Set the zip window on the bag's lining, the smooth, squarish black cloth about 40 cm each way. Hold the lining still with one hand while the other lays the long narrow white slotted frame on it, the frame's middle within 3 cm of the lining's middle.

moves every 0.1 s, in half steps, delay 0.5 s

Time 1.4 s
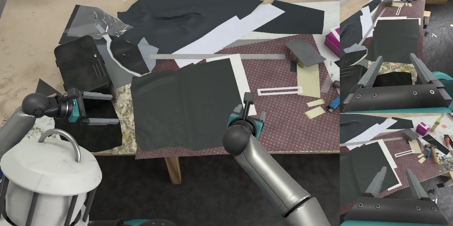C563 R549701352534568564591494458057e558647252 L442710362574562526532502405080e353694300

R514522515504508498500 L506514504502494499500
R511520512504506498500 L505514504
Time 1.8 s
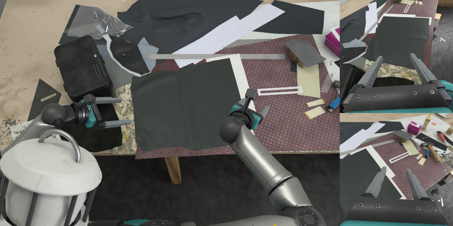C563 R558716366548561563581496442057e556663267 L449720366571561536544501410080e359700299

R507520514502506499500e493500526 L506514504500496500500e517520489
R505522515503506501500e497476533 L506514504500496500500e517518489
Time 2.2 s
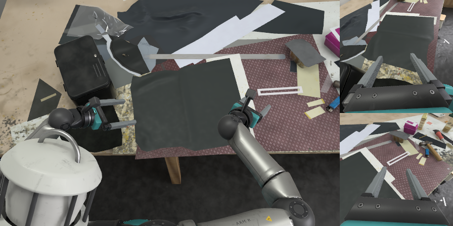C563 R561722370553558562578497437057e554669272 L451724367570560539548501412080e361703298

R511524508502506499500e490470539 L506514504499496498500e513514491
R512522510502506499500e488474538 L505516504499496498500e515514490
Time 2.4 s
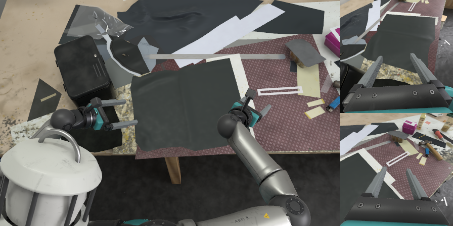C563 R562724371554558561576497435057e553672274 L451726367570559540549501413080e363705297

R511522508502506499500e485482537 L505514504500494500500e515514490
R511522508502506499500e485490532 L505514504e515514490
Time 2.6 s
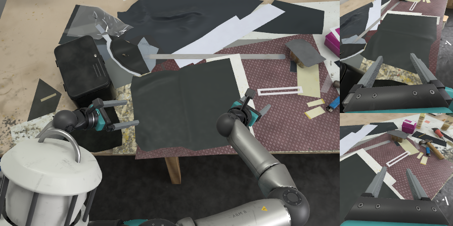C563 R563726373556557561574499433057e553670277 L452727368569559541551501414080e364707296

R508524507502506499500e484496531 L505514502500496500500e516514487
R505524506502506499500e483498529 L504514503501496497500e516514487
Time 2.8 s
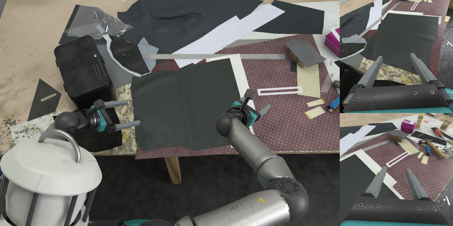C563 R564729374558555560573499431057e552666281 L453729368569559542552501414080e366708295

R504516503e489500519 L501510502
L501504502500498500500
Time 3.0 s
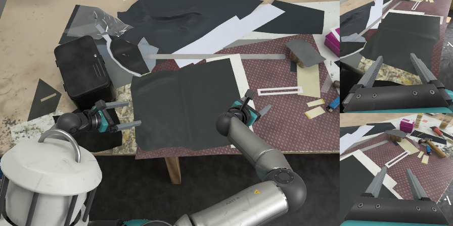C563 R565731375559555559571500430057e550663285 L453730369568559543553500415080e368710294

hold
L502498499
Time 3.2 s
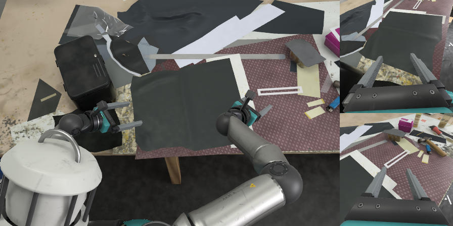C563 R566733376560554559570500428057e549662289 L453731369568559544554500416080e369711293

R501500502
R511502508 L506502504
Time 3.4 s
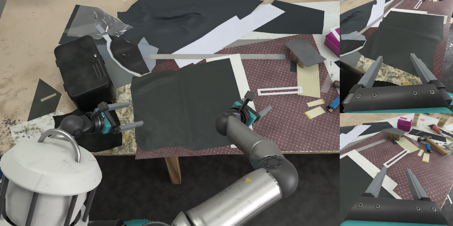C563 R567736377562553558568500427057e547662292 L454733369568558545556500417080e371713291

R522504518 L514506511
R540506534 L528508519
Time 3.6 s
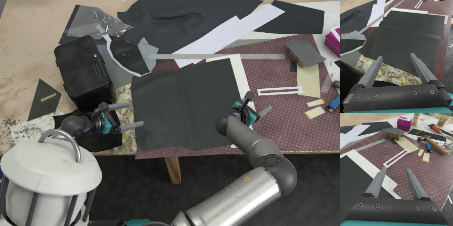C563 R567736377562553558568500427057e547662293 L454733370567558546557500417080e371713291

R554506549 L538512526
R563508553 L540520529
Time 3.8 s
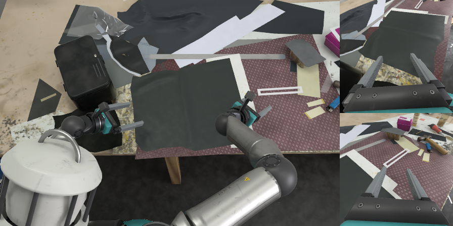C563 R567736377562553558568500427057e547662293 L454733370567558546557500418080e371713291

R562510551 L536528527
R558520547 L525538519
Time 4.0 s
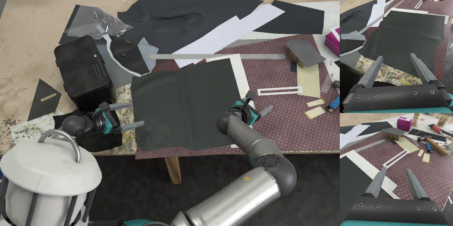C563 R569736378562553557568500427057e547662293 L455734370567558546557500418080e372713291

R549532538 L514544511
R531532525 L505544504
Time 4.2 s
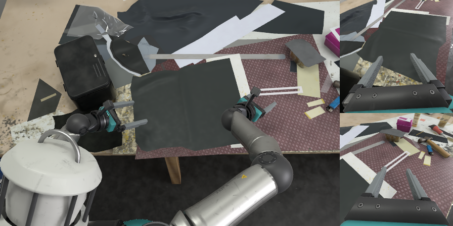C563 R572736381562553558568500427057e545663295 L457734372567558546557500418080e375714293

R513524512 L500536500
R504516503 L500526500
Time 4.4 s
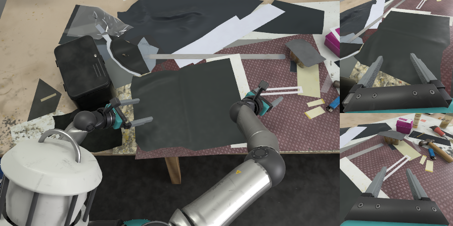C563 R580737388562553558568500427057e542665298 L463737376567558546556500417080e379713295

R500514500499502498500 L499524498
L499522498500502504500
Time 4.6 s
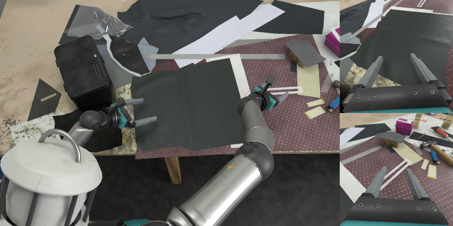C563 R586740393562553558568500427057e538669303 L465741377567558546556500417080e383713297

R501506502500500500500 L499518498
R503504501 L499516498
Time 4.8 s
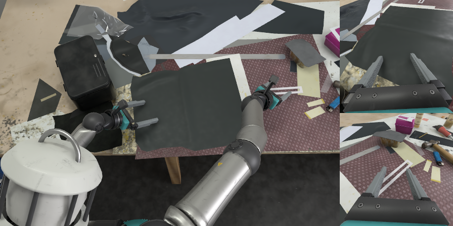C563 R589743395562553558568500427057e532674307 L465746378567558546556500417080e385714296

L499514498
R499506503 L499512498
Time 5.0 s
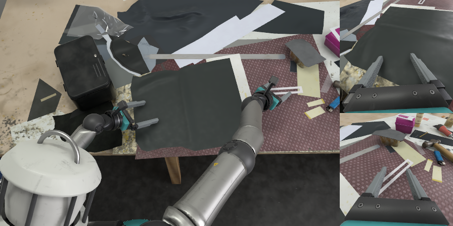C563 R589744395562553558568500427057e529677308 L466746378568557546556499417080e385714296

R501506502
R500506500
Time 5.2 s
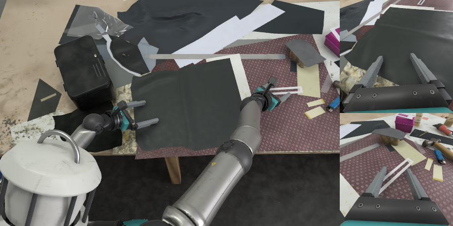C563 R589745395563553557568500426057e528678308 L466746378569556546556499417080e385714296

hold
hold
